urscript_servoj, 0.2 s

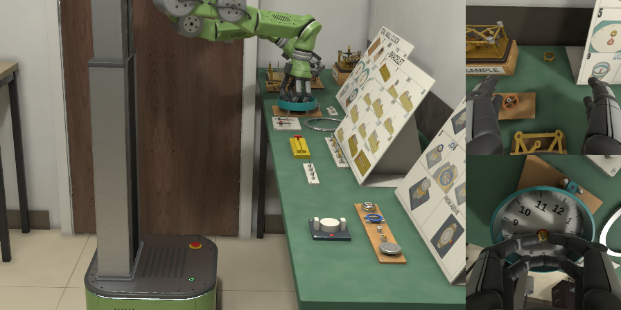R joints -27 6 64 11 36 -111 124, 471 2 30, -15 -8 -98, 48 -87 0, 11, tips 19 -13 132, 18 14 132, -18 5 129, -18 -5 129. L joints 25 -26 49 68 46 -52 64, 591 329 95, 82 -3 -57, -4 -100 0, 126, tips 18 79 144, 18 -79 144, -18 -79 144, -18 79 144. Torso joints 790. Base. Camera 268 -2130 587, 0 94 -33, 100 0 2
servoj([-0.4757, 0.0970, 1.1131, 0.1987, 0.6199, -1.9290, 2.1656]) # right
rq_move(234) # right
set_thumb([0.019, -0.013, 0.132]) # right
set_index([0.018, 0.014, 0.132]) # right
set_middle([-0.018, 0.005, 0.129]) # right
set_ring([-0.018, -0.005, 0.129]) # right
servoj([0.4292, -0.4487, 0.8609, 1.1929, 0.7964, -0.9071, 1.1130]) # left
rq_move(0) # left
set_thumb([0.018, 0.079, 0.144]) # left
set_index([0.018, -0.079, 0.144]) # left
set_middle([-0.018, -0.079, 0.144]) # left
set_ring([-0.018, 0.079, 0.144]) # left
set_torso([0.790])
set_base([0.000, 0.000, 0.0000])

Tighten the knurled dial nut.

servoj([-0.4575, 0.1083, 1.1387, 0.1338, 0.6522, -1.8816, 2.4582]) # right
rq_move(255) # right
set_thumb([0.019, 0.003, 0.121]) # right
set_index([0.018, -0.011, 0.115]) # right
set_middle([-0.018, -0.013, 0.116]) # right
set_ring([-0.018, 0.014, 0.116]) # right
servoj([0.4285, -0.4466, 0.8607, 1.1910, 0.7951, -0.9071, 1.1142]) # left
set_thumb([0.018, 0.078, 0.144]) # left
set_ring([-0.018, 0.079, 0.143]) # left
set_base([0.000, 0.000, 0.0001])
